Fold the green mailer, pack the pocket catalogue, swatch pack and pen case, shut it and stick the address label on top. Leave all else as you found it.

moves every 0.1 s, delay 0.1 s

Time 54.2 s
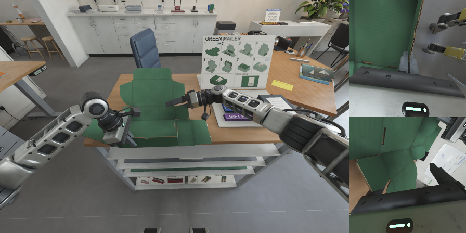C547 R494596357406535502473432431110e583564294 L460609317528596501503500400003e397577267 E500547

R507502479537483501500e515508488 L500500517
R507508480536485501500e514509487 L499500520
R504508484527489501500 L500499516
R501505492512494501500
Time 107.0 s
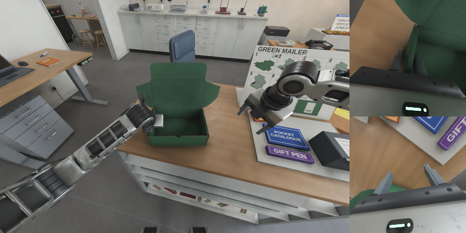C547 R573590329500598520547518413083e623532265 L475611344500584554600500500032e420588274 E500547

R557501500492525511509 L500495496
R557501500492525511500 L500475483e496495501
R556500501492525510509 L498457474501502500500
R556500501492525510500 L494455478501509500500
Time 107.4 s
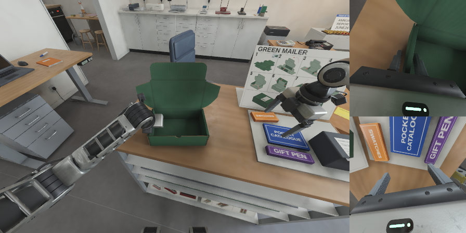C547 R601591329488599509503509400110e627531254 L475604339501584554600500499032e418587274 E500547

R549501501493522509500 L489463489500518499500
R528500501496513505500 L483470502500528499500
L479475509501535498500
L477477511501537498500
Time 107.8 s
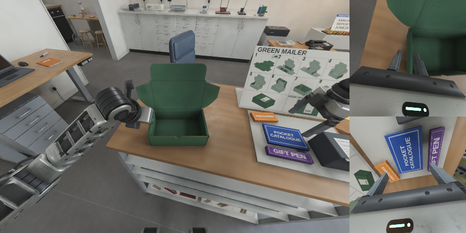C547 R618591329479598505476500403110e627532255 L469589336519583552595499468032e404579273 E500547

L477476511502538498500
L477476510502538497500
L476477509501538497500
L476478509501538498500
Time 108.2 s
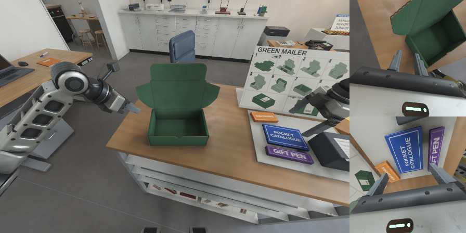C547 R618591329479598505477500403110e627532255 L460580340544582538568497427032e395571272 E500547

L476477508502538498497
L476477507502538498497
L478480506501534498500
L487489504501520499500
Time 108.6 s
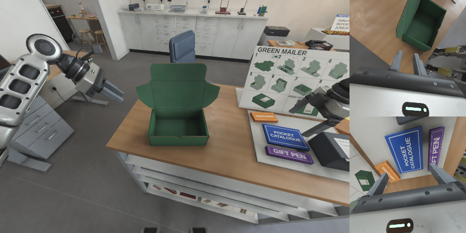C547 R618591329479598505477500403110e627532255 L448569344561579505511498401029e396559283 E500547

hold
L500501499
hold
hold
